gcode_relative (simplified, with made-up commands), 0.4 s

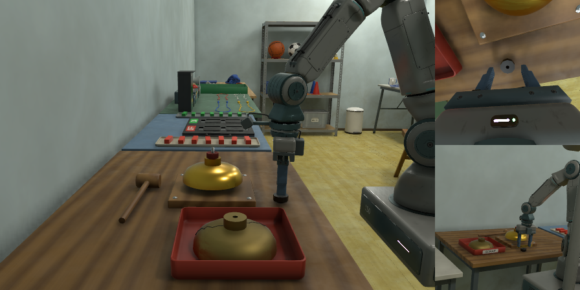R 422 31 43, 1 0 -100, -15 -99 0, 60. Camera 572 872 338, 0 -97 -23, -100 0 0

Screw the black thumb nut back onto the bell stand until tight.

G91 G1 X-0.2 Y0.3 Z-6.0 A0.0 B0.0 C0.0 S54.8
